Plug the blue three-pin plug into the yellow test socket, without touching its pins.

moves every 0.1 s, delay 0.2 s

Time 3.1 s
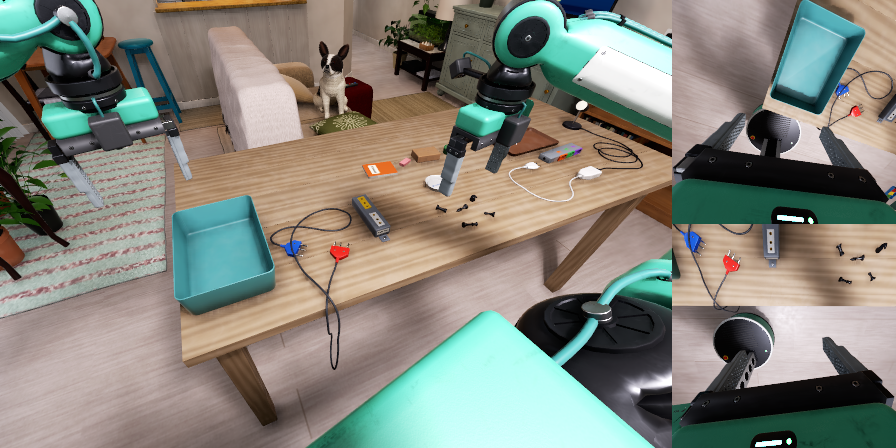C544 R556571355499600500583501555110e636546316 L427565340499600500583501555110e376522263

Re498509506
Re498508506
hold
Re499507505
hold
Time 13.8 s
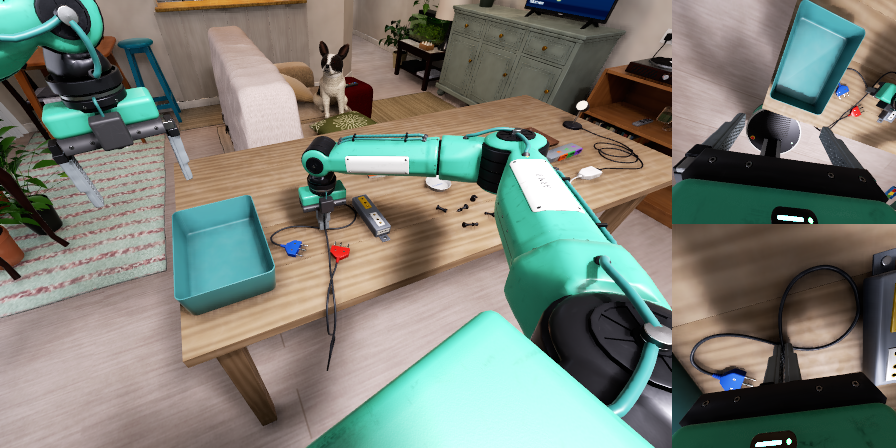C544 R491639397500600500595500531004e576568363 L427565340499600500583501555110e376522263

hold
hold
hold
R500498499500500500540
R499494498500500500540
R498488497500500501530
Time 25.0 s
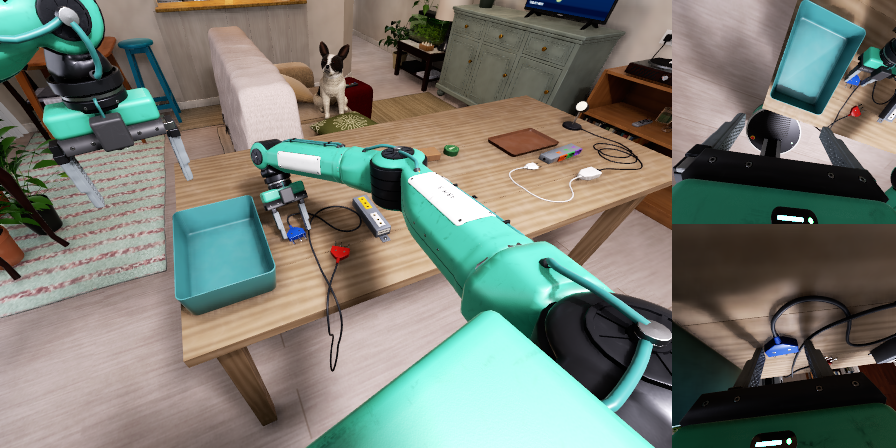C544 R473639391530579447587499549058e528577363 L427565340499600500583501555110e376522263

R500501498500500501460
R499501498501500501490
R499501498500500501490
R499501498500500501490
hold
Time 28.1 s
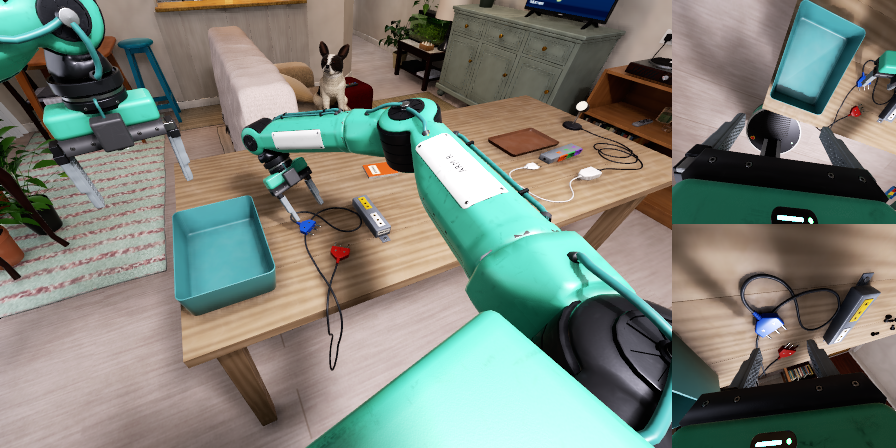C544 R481626397549582469575479563066e531557365 L428566339499600500583501555110e376522263

R498505498492487505500
R498504498495491503500
R499504498498495501500
R499504498499498501500
hold
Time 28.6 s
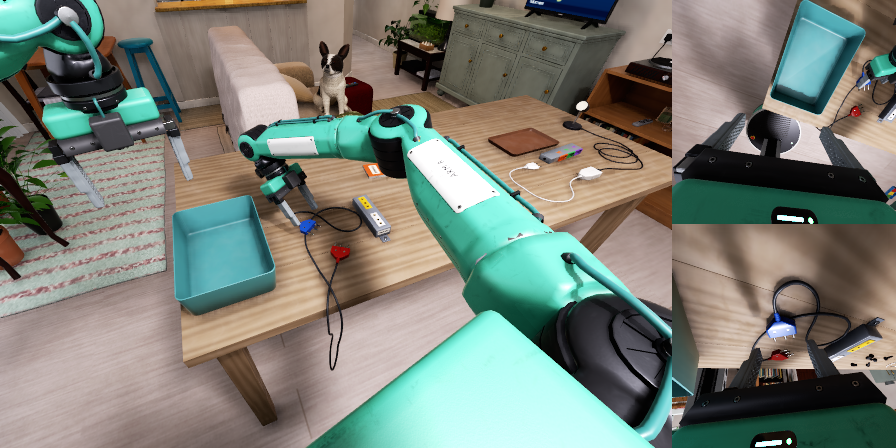C544 R479629397550581469554499584066e528559365 L428565339499600500583501555110e376522263

R501500499
R501500499
hold
hold
hold
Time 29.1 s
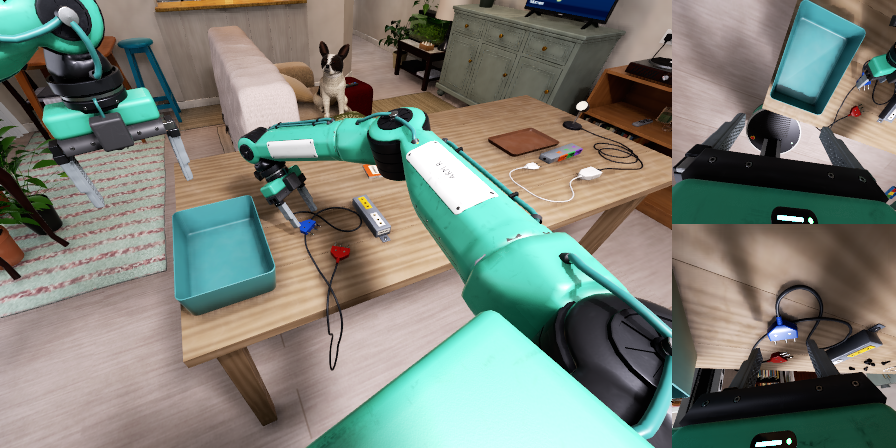C544 R479630397550581469552500585066e528560365 L428565339499600500583501555110e376522263

hold
R501502498501500499500
R501506498
R502513498501500497500
R502516498501500496500
R501514498
R501509499
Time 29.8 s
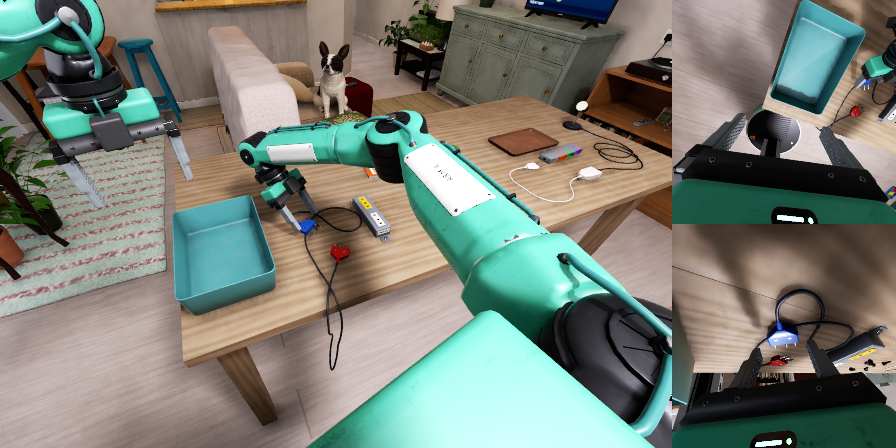C544 R480634397552580470552498585066e526562364 L428565339499600500583501555110e376522263

R501504499
hold
hold
R500499498500500500460
R500499498500500500460
R500499499500500500460
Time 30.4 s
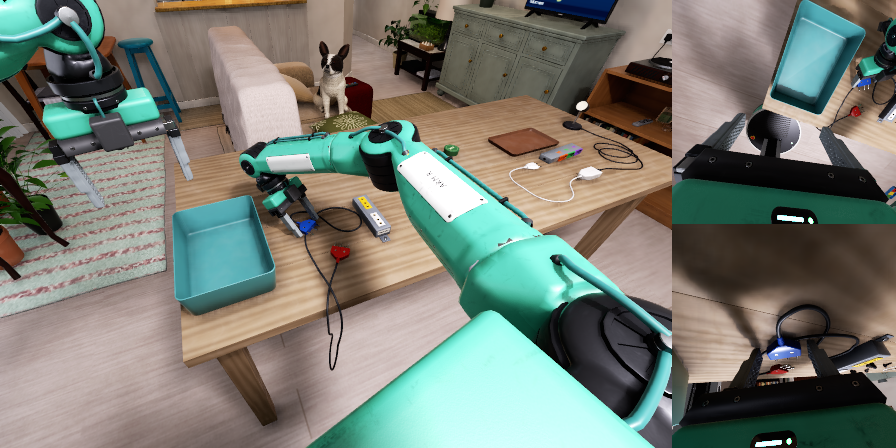C544 R480639396553579470552497585066e525565364 L428565339499600500583501555110e376522263

R500498499
hold
R500499498500500500460
R501499499500500500490
R501499499500500500490
R500499499500500500490
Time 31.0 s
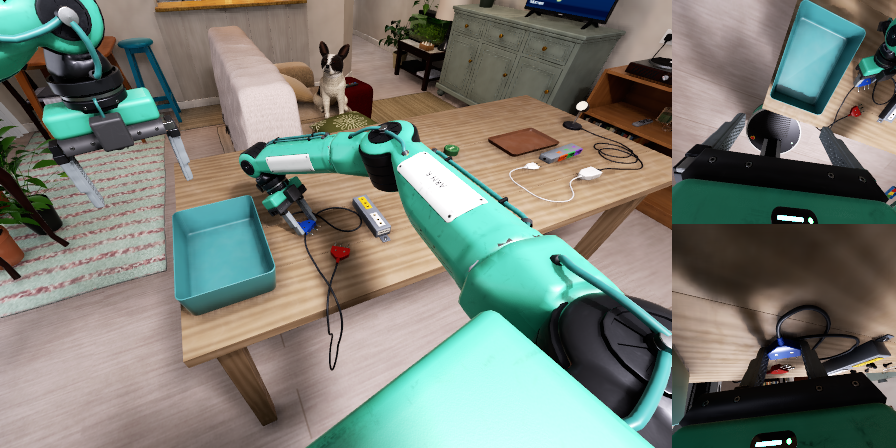C544 R480639396553579470552497585047e525566364 L428565339499600500583501555110e376522263

R500499498
hold
hold
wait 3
R502492499
R504483501501501500500
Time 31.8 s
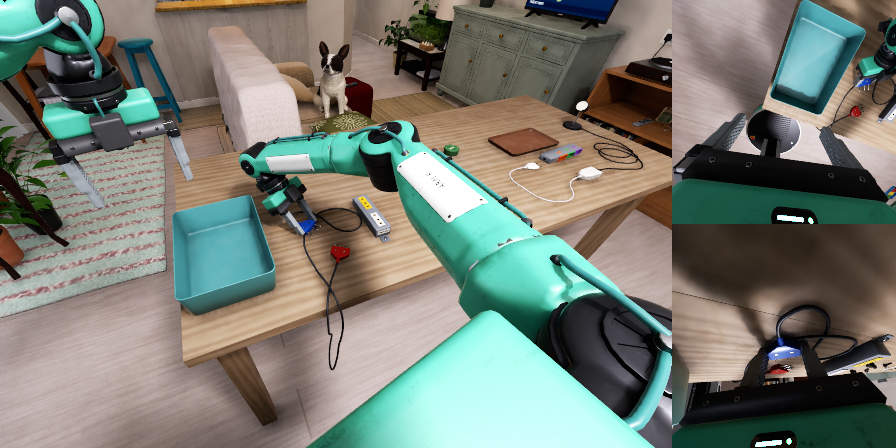C544 R480639396553579470552497585047e524566364 L428565339499600500583501555110e376522263

R509474504506505497500e507483502
R515470506511509494500e511479503
R517473507518514491500e511480503
R518479508524519488500e508485502
R518483508527521488500e508485501
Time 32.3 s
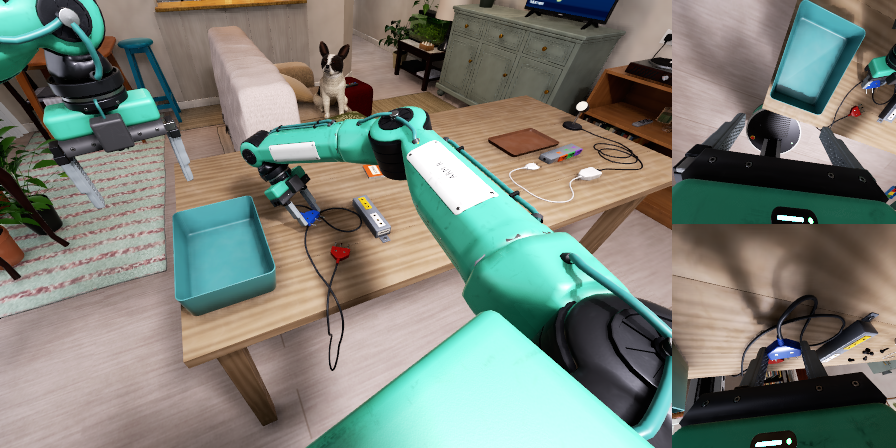C544 R483631398554579472556490582047e529559365 L428566339499600500583501555110e376522263

R519486508527521490500e510487501
R520488509528520491500e510489501
R521489509528520492500e509490501
R521491509529520493500e510490500
R521493510530520494500e510492500
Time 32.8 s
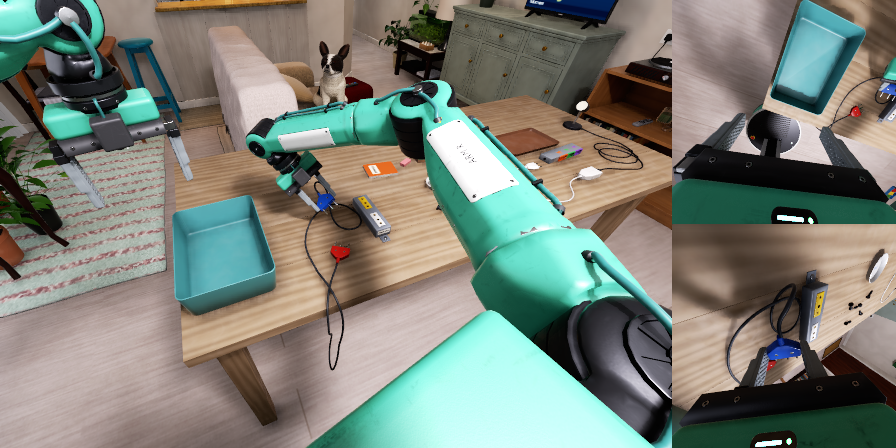C544 R494621403563577489574444538047e537550366 L428566339499600500583501555110e376522263

R522494510531520495500e511493500
R521495510530519497500
R521496509531518498500
R520498509532518499500
R519499508531517500500
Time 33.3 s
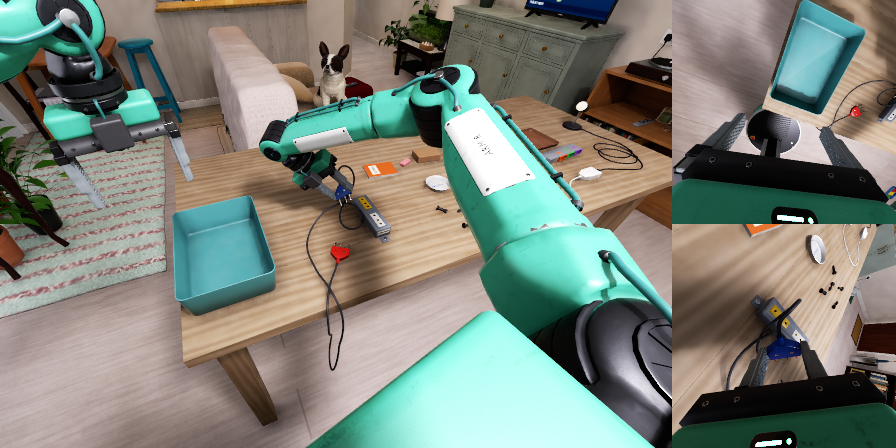C544 R505618409570572505570433475047e544545366 L427566339499600500583501555110e376522263

R517500508531517501500e506500500
R515501507531516503500e505499500
R513502506530514503500
R511503504526512503500
R509504502521510504500
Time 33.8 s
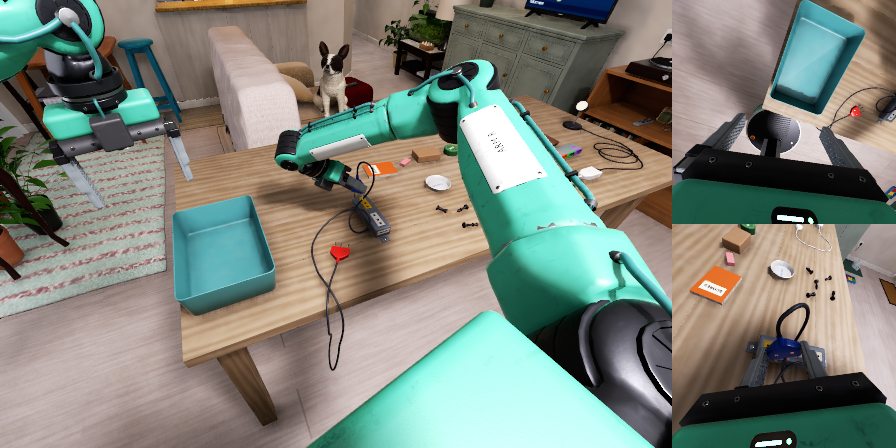C544 R515619414574564522553465423047e551543366 L427566339499600500583501555110e376522263

R507504502516507503500
R505504501511504502500
R503504500506503501500
R502504500
hold
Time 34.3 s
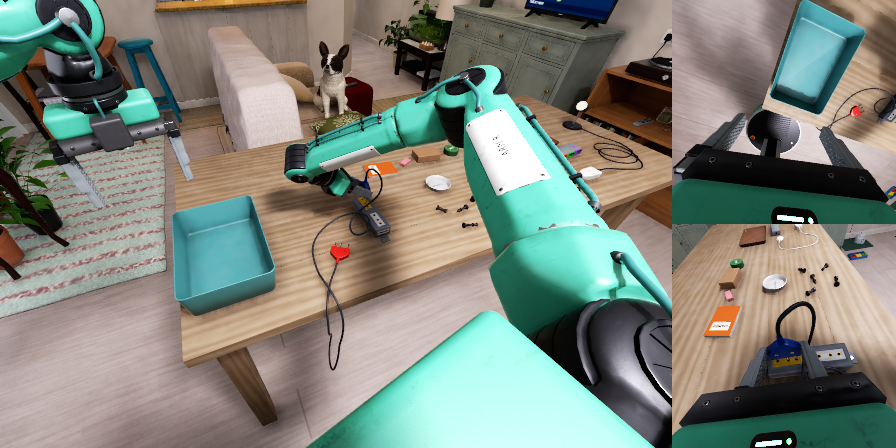C544 R520622417575558532540499408047e554546366 L427566339499600500583501555110e376522263

R500500499
hold
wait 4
R499500498
R500502498501500501500
R500503498
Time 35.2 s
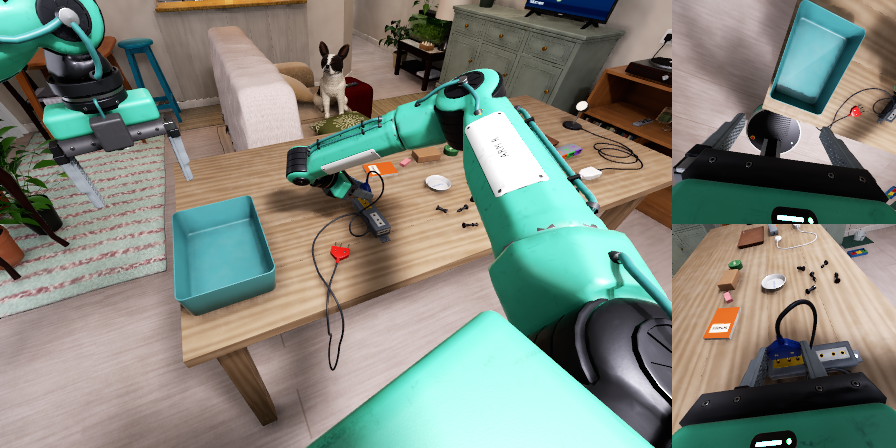C544 R520623417575558532539500408047e554547367 L427566339499600500583501555110e376522263

R500504498e495500500
R500504498e495501500
R500504499
R500504499
R499505498
